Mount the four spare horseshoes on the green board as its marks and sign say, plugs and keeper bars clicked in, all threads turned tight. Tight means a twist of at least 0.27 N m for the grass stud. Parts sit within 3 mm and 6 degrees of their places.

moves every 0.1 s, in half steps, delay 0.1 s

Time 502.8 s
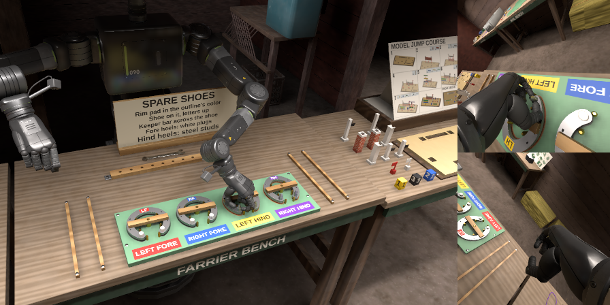C536 R401657433501600500570500428010t517529606i517565608m507543574r490540566l478539559e328631500 L526724474500600499408500538008t520469606i518437608m506456565r490458558l478459552e535664557

Lm500500506l500501503
Lm500501505r500500504
L501496502i500499500r500500502l500500502
Lm500500502r500500502
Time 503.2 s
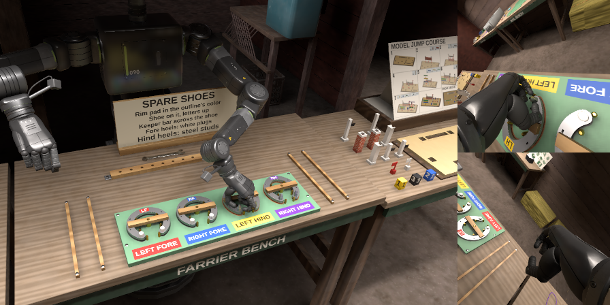C536 R401657433501600500570500429010t517529606i517565608m507543574r490540566l478539559e328631500 L526724474500600499408500538010t518470606i517434608m506457573r490459564l478460556e535664557

Li500501500
L501496502i500502500r500500501l501500502
hold
Li500502500
Li500501500
L500490502e501490494
L500482502
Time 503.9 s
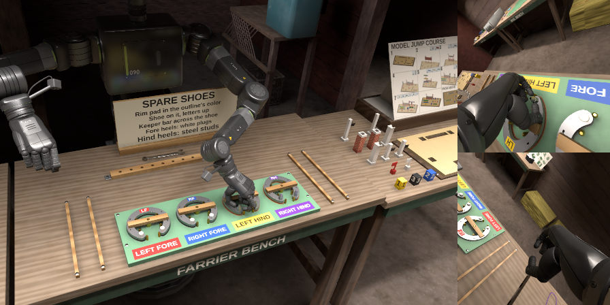C536 R401657433501600500570500429010t517529606i517565608m507543574r490540566l478539559e328631500 L526723474500600499408500538009t518470606i518435608m506457574r490459566l479461559e535664557

L501474502
L501472502
L501470502
L501472504
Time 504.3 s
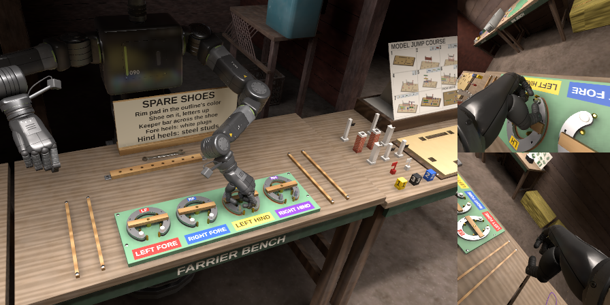C536 R401657433501600500570500428010t517529606i517565608m507543574r490540566l478539559e328631500 L526719474500600499408500538009t518470606i518435608m506457574r490459566l479461559e536662556

L503466505500494500500
L509458506500488500500
L522456511500476500500
L537462519502464500500
